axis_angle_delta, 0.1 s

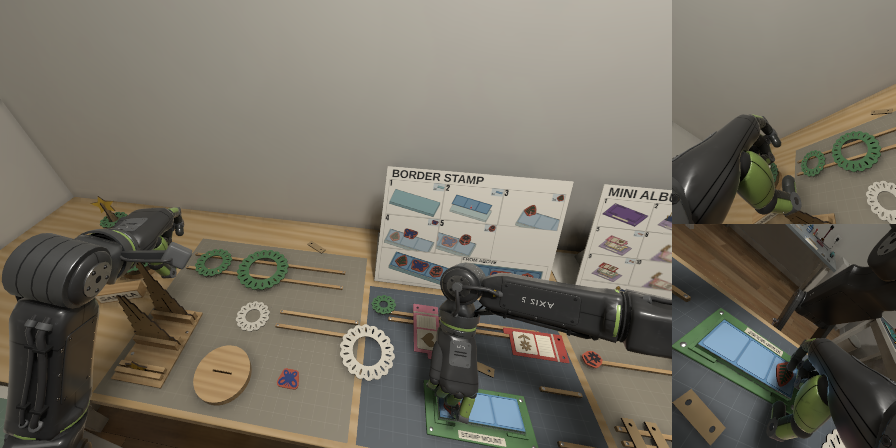R 303 -222 25, -1 -1 -100, -98 19 1, 29, tips 16 16 107, 16 77 107, 6 43 70, -10 40 62, -22 40 56. L 463 279 252, 34 3 -94, -94 -8 -34, 27, tips 16 -18 106, 16 -76 108, 6 -44 74, -10 -40 66, -22 -39 59. Base. Camera 106 -1 633, 74 -1 -67, -1 -100 0

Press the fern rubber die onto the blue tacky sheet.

right position: 0.8 -0.1 -0.8; rotation: 0.76 -0.65 0.00 0.7; gripper: 2.9; thumb: 0.0 0.0 0.0; index: 0.0 0.0 0.0; middle: 0.0 0.0 0.3; ring: 0.0 0.1 0.2; little: 0.0 0.0 0.2
left position: 0.0 0.0 0.0; rotation: 0.86 0.51 -0.09 0.1; gripper: 2.7; thumb: 0.0 0.1 0.0; index: 0.0 0.0 0.1; middle: 0.0 0.0 0.0; ring: 0.0 0.0 0.0; little: 0.0 0.0 0.0
base: 0.0 0.0 0.0
